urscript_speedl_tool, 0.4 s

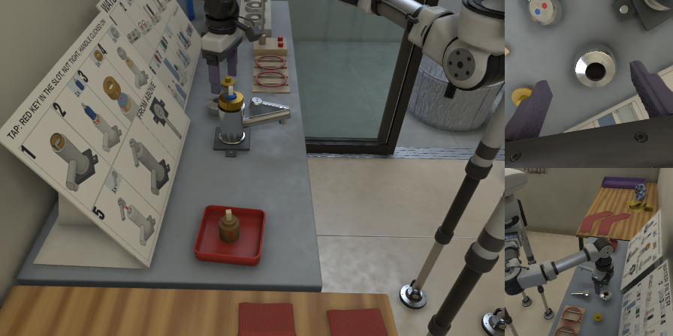R -62 488 875, 0 100 -1, -38 -1 -93, 80. Camera 575, 1 66 75, 100 -1 0

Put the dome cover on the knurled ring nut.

speedl(in_tool([-0.001, -0.002, 0.030, -0.01, 0.01, -0.70]), a=5)
rq_move(69)
